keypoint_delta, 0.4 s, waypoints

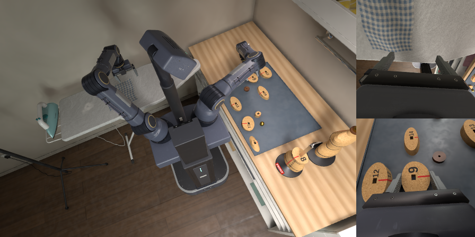R 308 1235 927, 26 64 -72, -94 0 -34, 70. L -512 959 830, 0 100 0, 95 0 32, 110. Base. Camera 1260, -17 87 46, 98 19 0

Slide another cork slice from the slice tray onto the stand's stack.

R529374395471541529480532535 L500500500500500500500500500 B500500500
